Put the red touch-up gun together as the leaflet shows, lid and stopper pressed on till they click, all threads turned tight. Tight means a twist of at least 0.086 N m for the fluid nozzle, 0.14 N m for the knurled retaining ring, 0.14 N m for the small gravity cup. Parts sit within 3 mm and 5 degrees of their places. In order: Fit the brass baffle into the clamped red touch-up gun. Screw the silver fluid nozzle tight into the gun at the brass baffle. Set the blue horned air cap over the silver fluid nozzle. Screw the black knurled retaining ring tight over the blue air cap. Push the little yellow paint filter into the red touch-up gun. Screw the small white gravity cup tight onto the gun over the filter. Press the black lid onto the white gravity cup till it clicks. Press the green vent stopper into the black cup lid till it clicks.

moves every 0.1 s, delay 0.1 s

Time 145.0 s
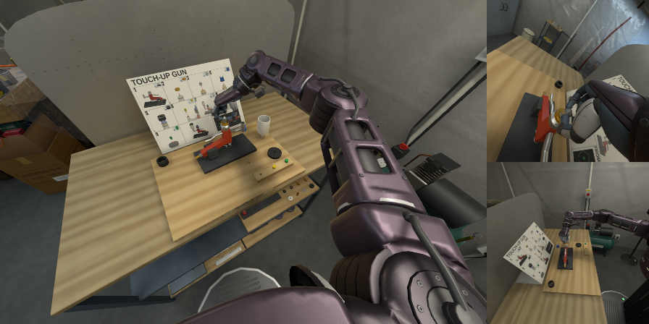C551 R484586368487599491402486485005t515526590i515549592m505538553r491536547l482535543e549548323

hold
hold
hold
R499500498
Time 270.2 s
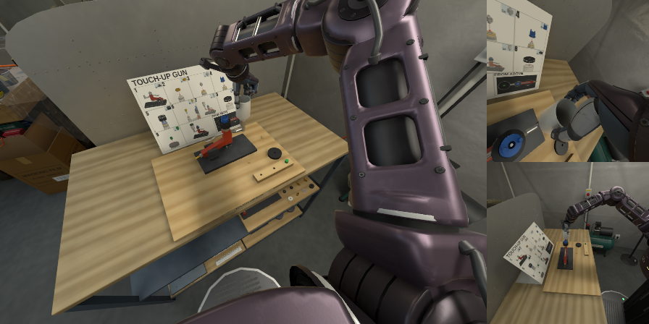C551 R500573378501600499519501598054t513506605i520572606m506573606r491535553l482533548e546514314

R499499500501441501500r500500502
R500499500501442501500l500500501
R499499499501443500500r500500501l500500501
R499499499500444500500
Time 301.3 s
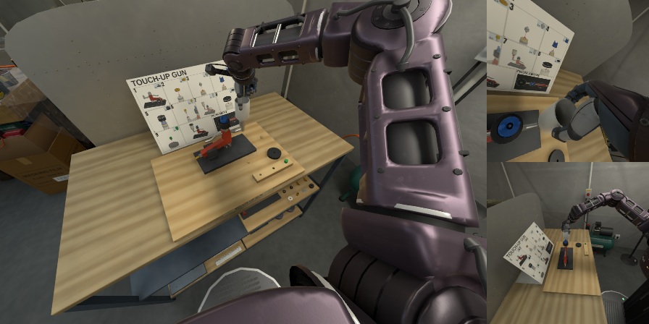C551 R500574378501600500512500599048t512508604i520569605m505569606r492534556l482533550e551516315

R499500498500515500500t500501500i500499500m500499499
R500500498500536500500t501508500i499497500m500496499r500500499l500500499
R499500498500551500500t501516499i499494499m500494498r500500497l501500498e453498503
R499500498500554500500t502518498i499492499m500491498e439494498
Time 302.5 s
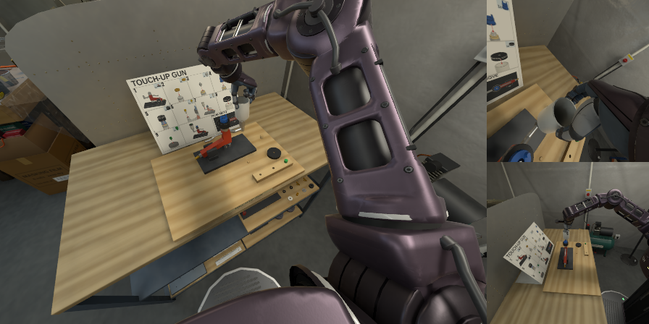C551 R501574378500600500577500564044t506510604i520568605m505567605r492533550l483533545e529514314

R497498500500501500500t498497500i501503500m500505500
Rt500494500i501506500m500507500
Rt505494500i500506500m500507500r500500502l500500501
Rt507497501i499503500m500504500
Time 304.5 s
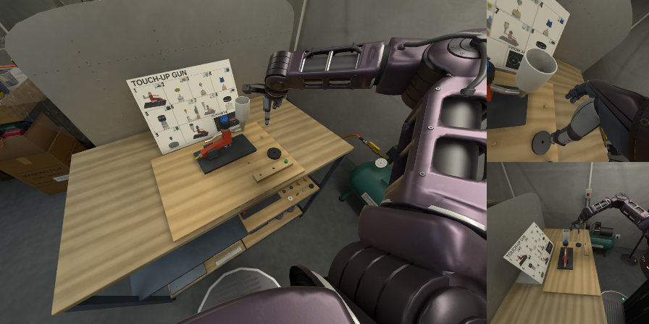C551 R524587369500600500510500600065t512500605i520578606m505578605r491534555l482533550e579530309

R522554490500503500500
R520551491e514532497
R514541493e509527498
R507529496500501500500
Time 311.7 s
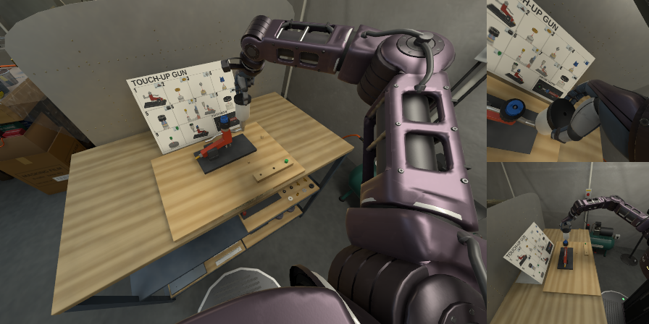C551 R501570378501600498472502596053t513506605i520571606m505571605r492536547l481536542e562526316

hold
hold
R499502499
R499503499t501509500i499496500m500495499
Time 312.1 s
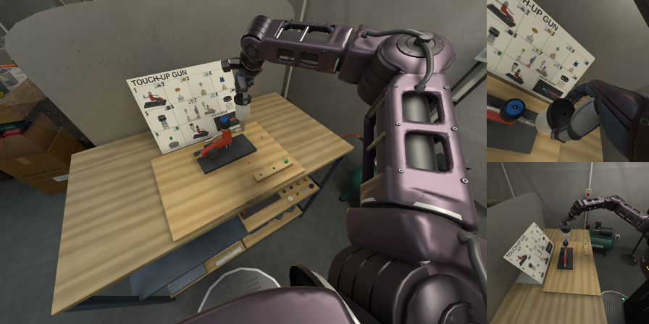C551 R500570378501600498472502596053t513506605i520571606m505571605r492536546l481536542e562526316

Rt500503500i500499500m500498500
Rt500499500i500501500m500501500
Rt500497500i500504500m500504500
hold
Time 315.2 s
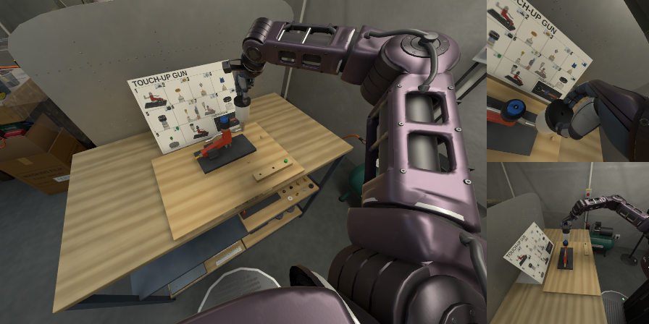C550 R500569378499600501472499596035t511517603i520566605m505564605r492534554l482533549e562526317

R502497500499499499500t501497501i500499500m500503500r500500502l500500501
R508490496499496499500t501495501i500501500
R519484487500492499500t500504500i500495500m500496500l500500501
R532484477500486500500t500505500m500496500l500500501
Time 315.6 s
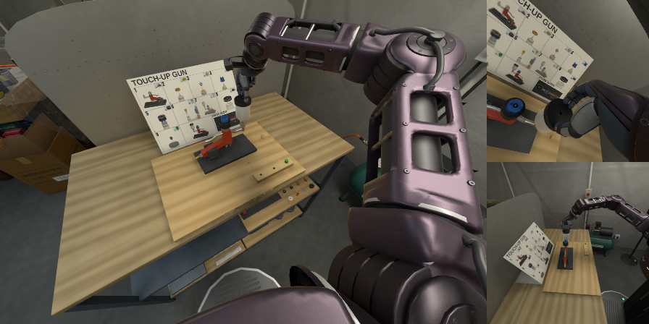C551 R505566375501600500467501594037t512515605i520565605m505564605r492534555l482533549e567525313

R540492473500482500500m500496500e548508477
R540506474500480500500t500505500i500495500m500496500e546516477
R535521477500480500500i500495500m500496500e541521478
R531533479500480500500m500496500
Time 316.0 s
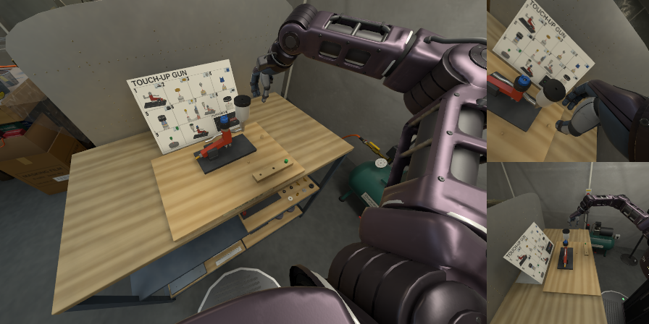C551 R520567366500600500444500583023t512522605i520557605m505558605r492534555l482533550e585531305

R529540480500480500500t502521493i499490497m499490497r500500499l500500499
R528544481500481500500t500501500i500499500m500500501r499500500l500501500
R527547482499481500500t500496501m500501501l500501500
R526548482499480499500r500500501l500500501
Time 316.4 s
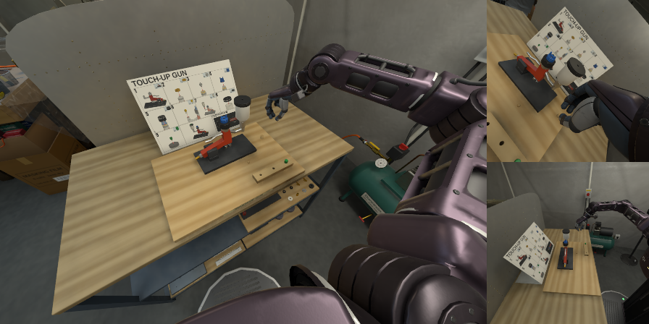C551 R530583359500600501426500567009t513531603i519552604m505554604r491534555l482533550e596542297

R526548483500480499500t500495501
R526547483500481500500i500501500
R522542485500484500500
R514534490500489500500
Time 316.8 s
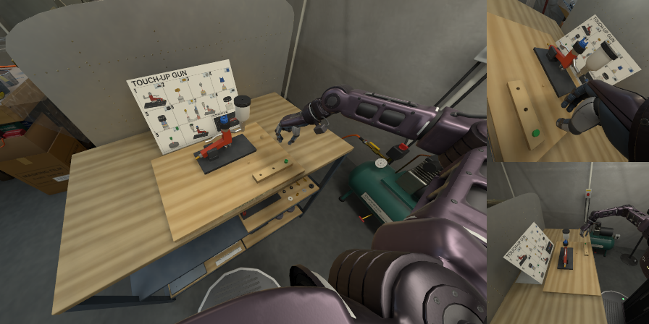C551 R541602353500600500411500545019t513523605i520555605m505555605r492534556l482533551e601550291

R506522495
R501510498500498499500
hold
hold
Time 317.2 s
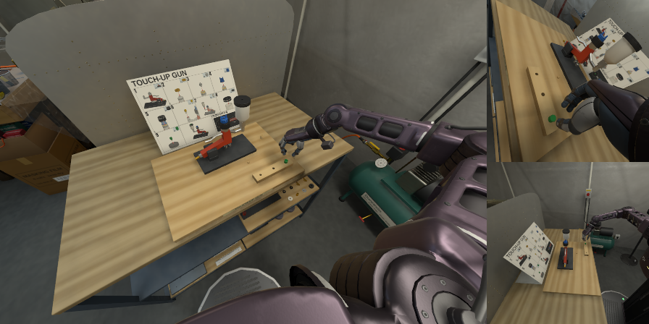C551 R544610351500600500408500538020t513523605i520556605m505555605r492534556l482533551e602551291

hold
R498508500
R498516500
R498519500
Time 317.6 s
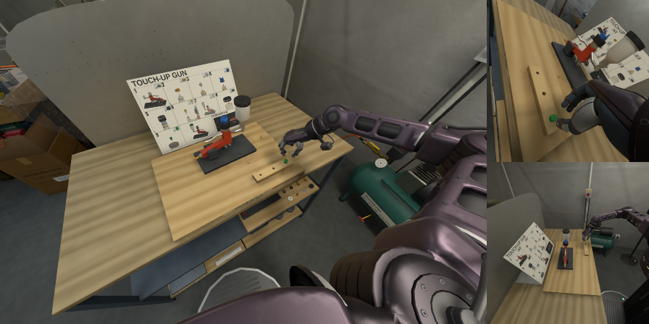C551 R543614351501600500408501538020t513523605i520556605m505555605r492534556l482533551e601552291

R499517499
R499515499
R499513499e498500503
R499508499e499499502
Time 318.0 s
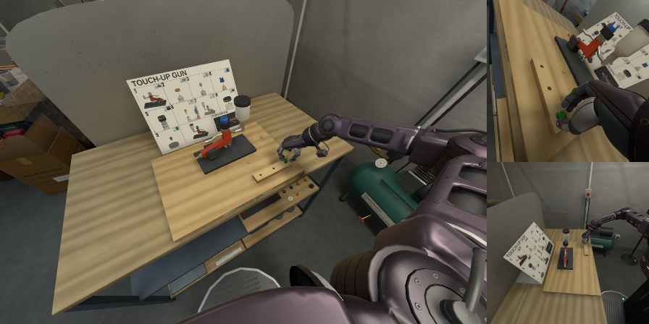C551 R543620351501600500408501538020t513523605i520556605m505555605r492534556l482533551e600554293

Re500499501
hold
Rt500505500i500495500m500495500
hold
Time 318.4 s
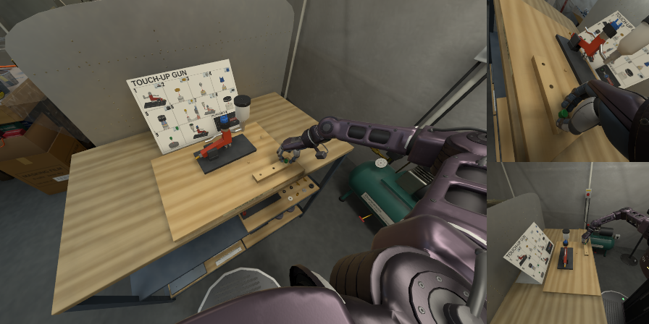C551 R543620351501600500408501538018t513524605i520555605m505555605r492534556l482533551e600553293

Rt500505500i500495500m500495500
Rt500505500i500495500m500495500
Rt500505500i500495500m500495500
Rt500500499m500499500
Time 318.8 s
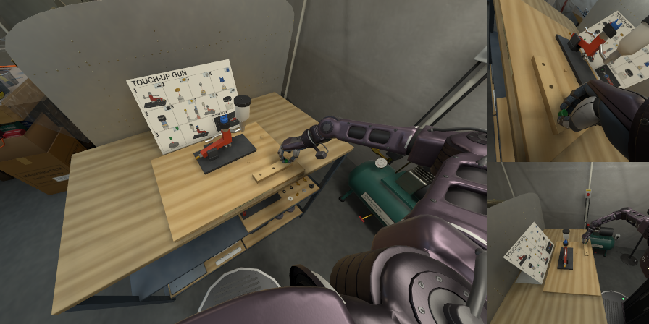C551 R543620351501600500408501538008t513528605i520549606m505549606r492534556l482533551e600553293

Rt500506498i500498499m500498499r500500499l500500499
Rt501511496i499497498m500496497r500500497l501500498
Rt501513496i499497498m500495497
Ri499495498l501500498
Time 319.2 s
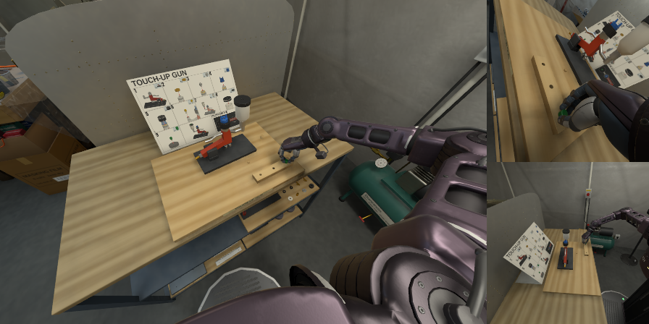C551 R543620351501600500408501538007t513529604i520549605m505549605r492534554l482533549e600553293

Rr500500498l501500498
Rt501510497r500500498
Rr500500498l500500498
hold
R499498499r500500498l500500498
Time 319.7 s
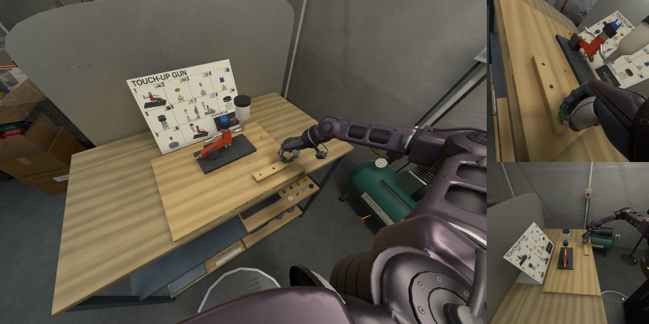C551 R543620351501600500408501538006t513530604i520549605m505549605r492534551l483533546e600553293

R499495499
R499491500
R499489500r500501498l500501498
R497483501500502500500
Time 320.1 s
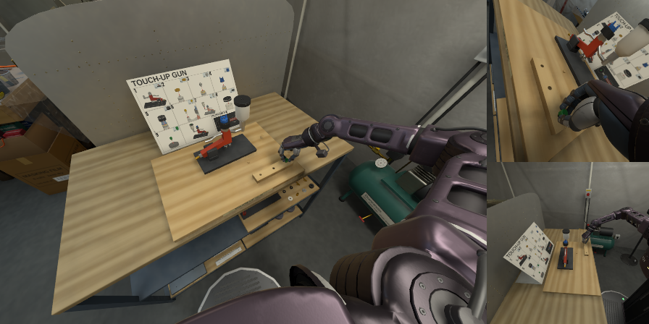C551 R543617351501600500408501538006t513530604i520549605m505549605r492534549l482533545e600552292

R493474503500505500500
R486462507500509500500
R479454511500514500500r499501499l500501499
R474450514500518500500
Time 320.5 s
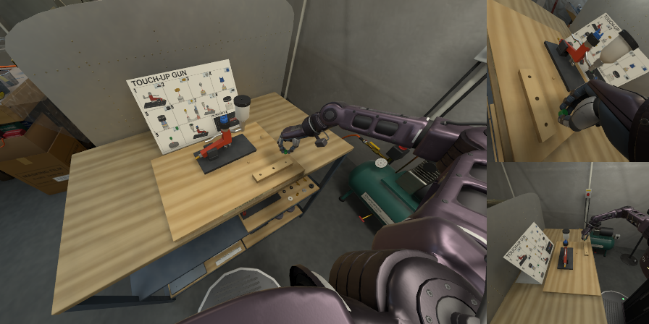C551 R539603354501600500413501549006t513530604i520549605m505549605r492535548l482534543e600549293

R473448516500520500500e487479514
R473447516500520500500e483474516
R472447516500520500500
R471450516500520500500
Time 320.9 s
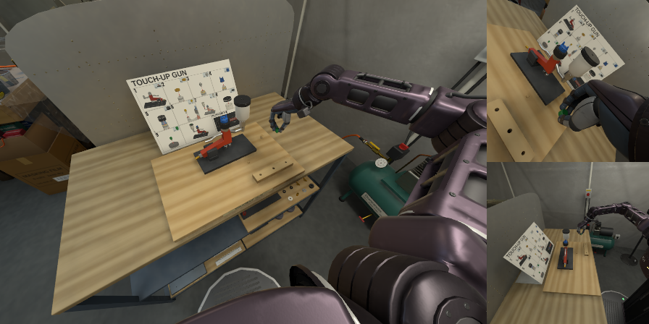C551 R527580361501600500432501573006t513530604i520549605m505549605r491535547l482535543e593539300

R470452518500520500500
R466456520500521500500
R462464522500521500500
R459475524501520500500e453474521
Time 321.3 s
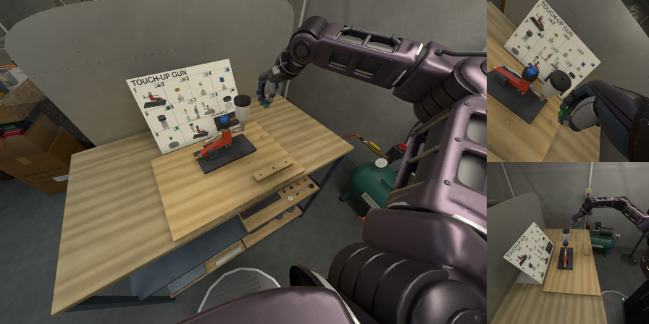C551 R513563370500600499456501590006t513530604i520549605m505549605r491535547l482535543e579528308

R458488525501518500500e450480520
R465499521500514500500
R478508513500509500500
R490509505
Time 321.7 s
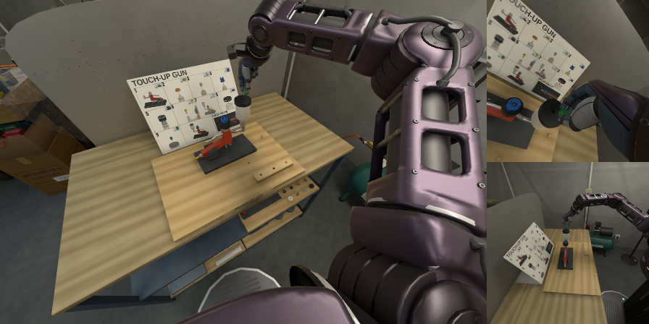C551 R502564378501600499472501596006t513530604i520549605m505549605r491535547l482535543e563523314

hold
R499501498501500500500
hold
hold
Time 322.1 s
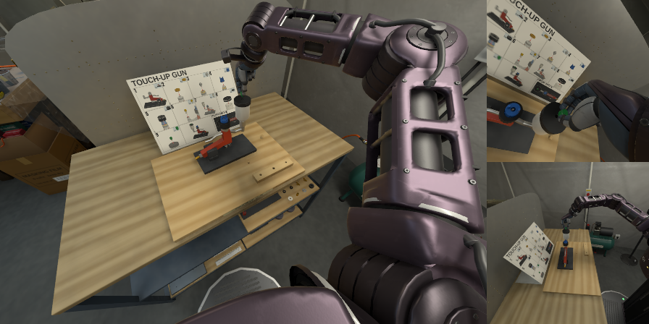C551 R501565378500600499472501596006t513530604i520549605m505549605r491535547l482535543e562523315

Rt502510497i498494498r500501500
hold
R500499498
hold
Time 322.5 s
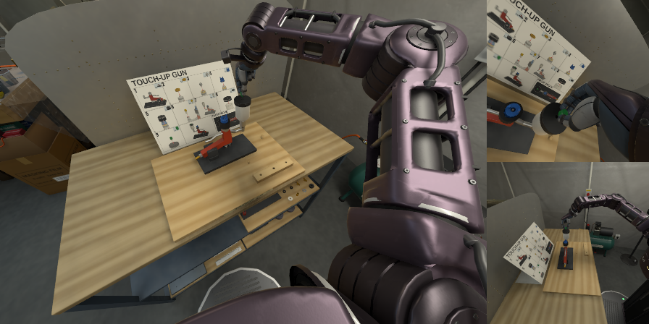C551 R501565378500600499472501596007t513530604i520549605m505549605r491536547l482535543e562523315

hold
hold
R499502498
R499504498
R499505498
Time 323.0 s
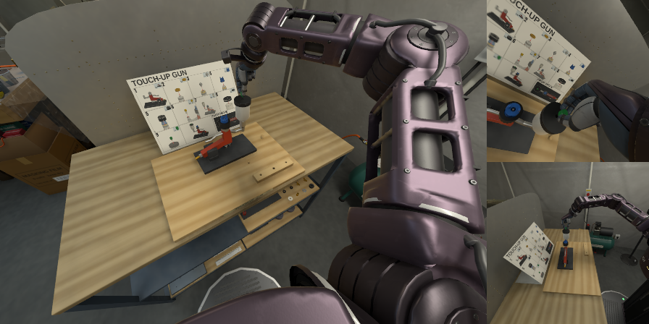C551 R501566378500600499472501596007t513530604i520549605m505549605r491536547l482535542e562524315

R499505499
hold
hold
hold
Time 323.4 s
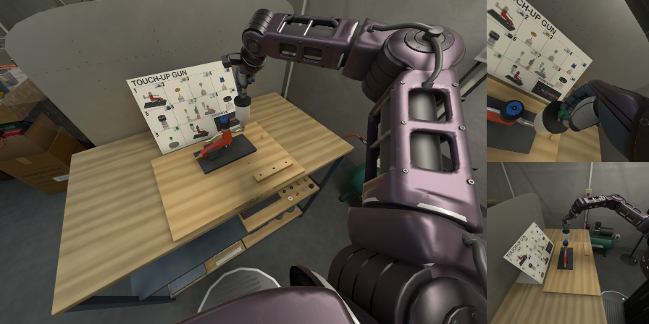C551 R501567378500600499472501596007t513530604i520549605m505549605r491536547l482535542e562524315

R500501498
R500503498t500508498i499495499m500497499
Rt500503500i500498500m500499500
Rt500499500i500501500m500501500
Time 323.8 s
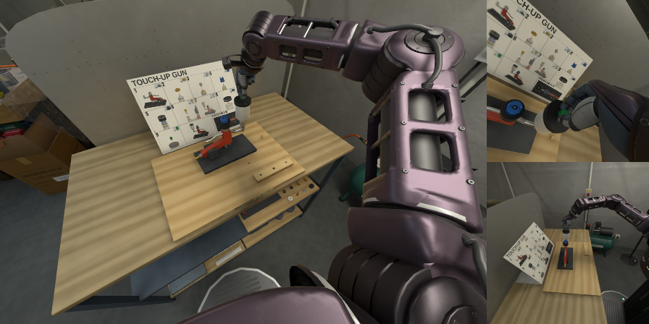C551 R501568377500600499472501596008t513529605i520550606m505549605r491536547l482535542e563525315

Rt500497500i500503500m500503500
Rt500495499i500505499m500505499
Rt500492499i500508499m500508499r500498502l500500502
Rt500494500i500506500m500506500r500499503l500499503
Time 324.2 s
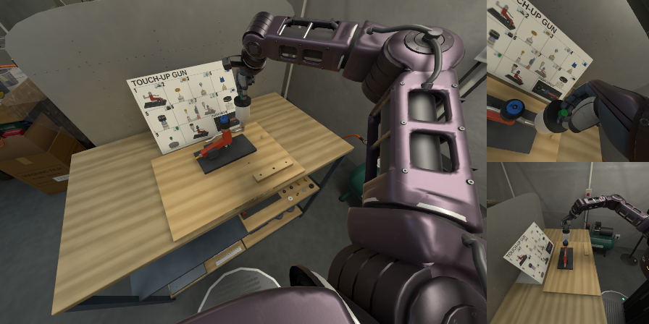C551 R501568377500600499472501596017t513524604i520554605m505554605r491536548l482535543e563525315

Ri500503500r500498506l501498505
R499498499t499497500i500502500m500503500l500499503
R500493497m500502500r500500503
R502487495500500501500r500500502l500500501
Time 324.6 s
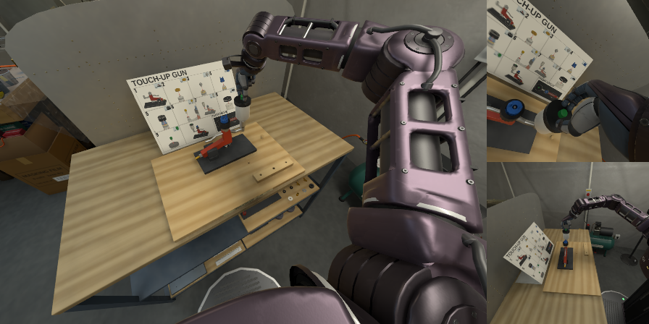C551 R501567377500600499472501596027t513520604i520559605m506559605r492534553l482533547e563525315

R506488490499500503500r500500502l500500501
R509494486499500505500
R507502489l500500501
R503506495l501500502
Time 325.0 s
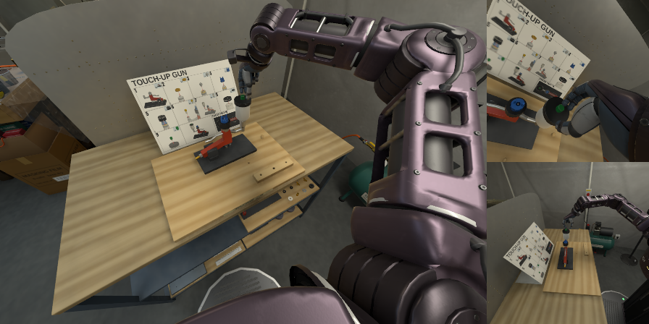C551 R504565374495600499472500596028t512519604i520559605m506559605r492534555l481533548e568525313

R499508499
R498508499
R499510499
R499513499i501502501
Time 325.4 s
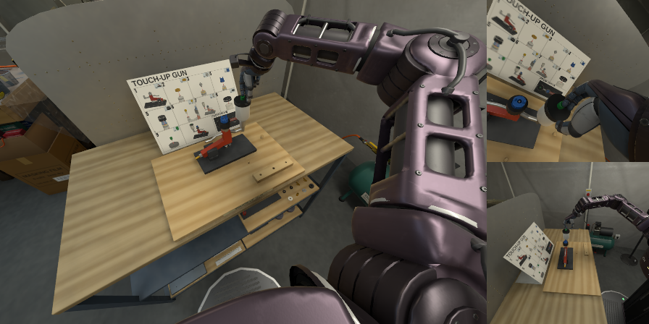C550 R504566374495600500472499596027t512519604i519559604m506559605r492534555l482533550e569526314

R499515500
R499517500i501502502e499502501
R499518500
hold
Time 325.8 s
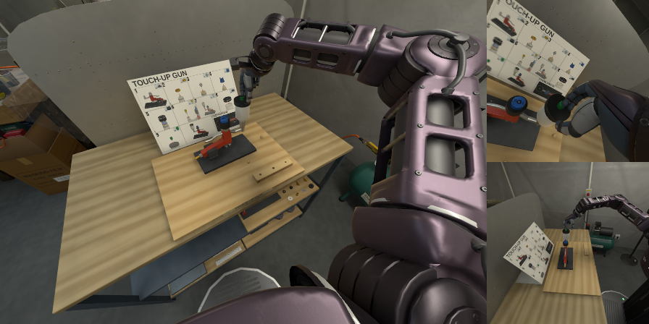C550 R504566375494600502472497596027t512519604i519559604m506559605r492534555l482533550e569526314

hold
Ri501502502
hold
R499513500i502503502
R499504500i502503502
R499495499t500487500i502518501m500513500
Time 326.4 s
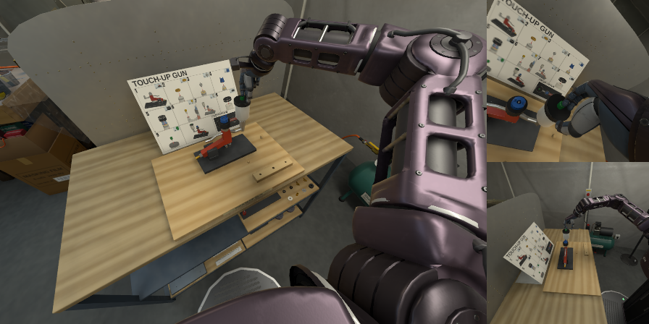C550 R504566374494600501472498596028t512519604i520559606m506559605r492534555l482533550e569525314

R499485497t500476500i502533497m500525500
R502476486t500473499i501536493m500528500
R507472469i499516497
R511472456i498501501e524486480
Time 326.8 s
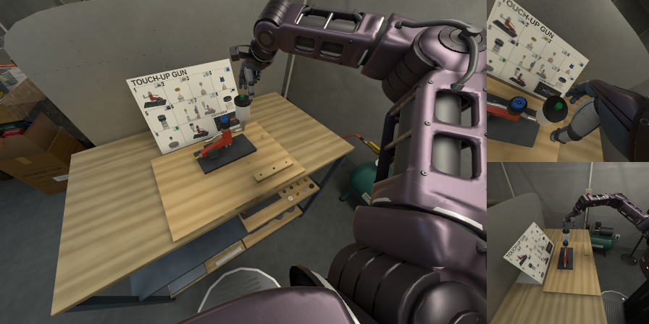C551 R505560370495600499472500596081t512495604i522593602m506585605r492534555l482533550e572522310

R512473452e524481475
R510478457e520481476
R508484466e515484479
R505490479e509489486
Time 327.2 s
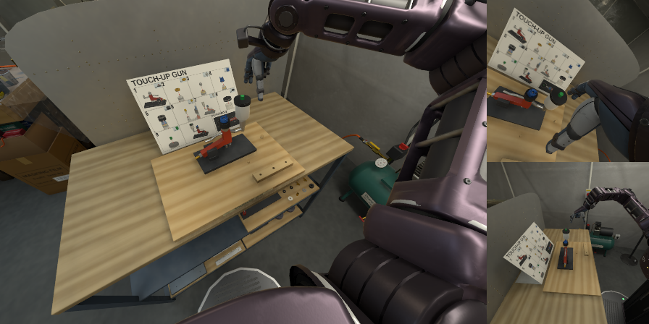C550 R510550352495600499472500596081t512490603i520590604m506590605r492534555l482533550e580515301

R502496490
hold
hold
hold
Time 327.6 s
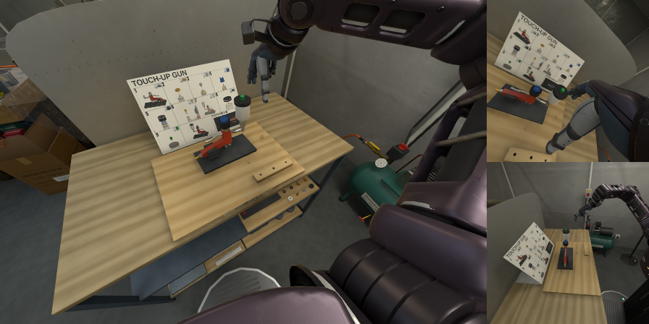C551 R511549349495600498472500596081t512490603i520590604m506590605r492534555l482533550e581514299

R499499499
hold
hold
hold
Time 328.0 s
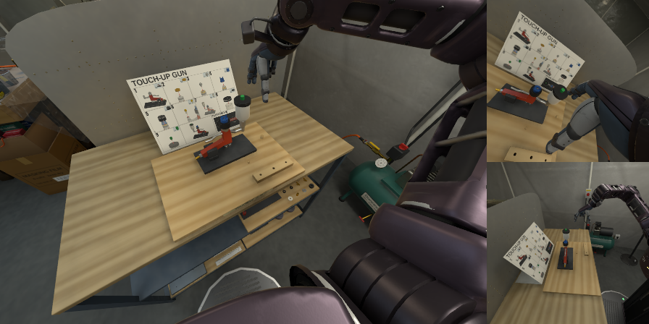C551 R511549349496600498472500596081t512490603i520590604m506590605r492534555l482533550e581514299

hold
hold
hold
hold
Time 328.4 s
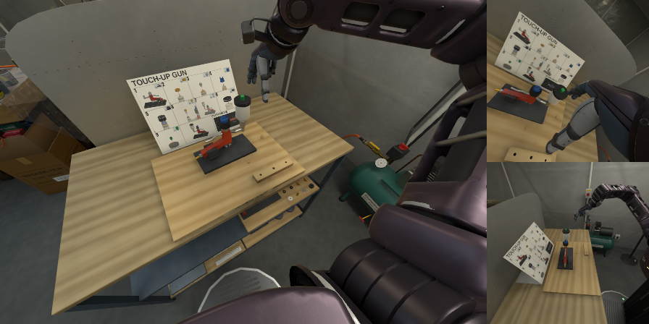C551 R511549349496600498472500596081t512490603i520590604m506590605r492534555l482533550e581514299

hold
hold
hold
hold
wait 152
done
